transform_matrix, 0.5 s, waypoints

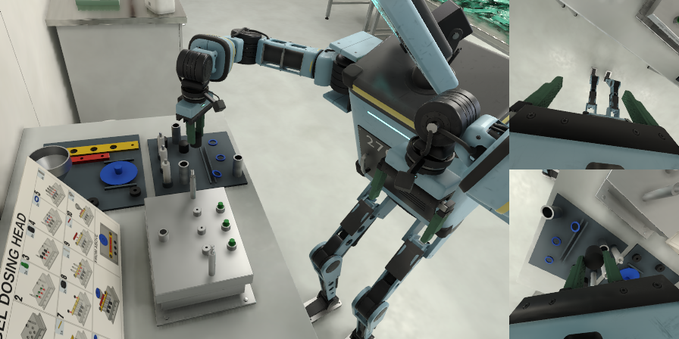R 484 -384 977, 1 1 -100, 87 50 2, 32. L 361 175 1122, -1 0 -100, 0 -100 0, 110. Base. Camera 882 387 1612, -48 -59 -65, -82 57 8
right matrix: -0.499 0.866 0.015 0.484 0.867 0.499 0.010 -0.384 0.001 0.017 -1.000 0.977; gripper: 0.032
left matrix: 1.000 0.001 -0.009 0.361 0.001 -1.000 0.002 0.175 -0.009 -0.002 -1.000 1.122; gripper: 0.110
base: 0.000 0.000 0.000

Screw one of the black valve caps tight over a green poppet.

right matrix: -0.872 0.490 0.002 0.527 0.490 0.872 0.011 -0.198 0.004 0.011 -1.000 0.994; gripper: 0.023
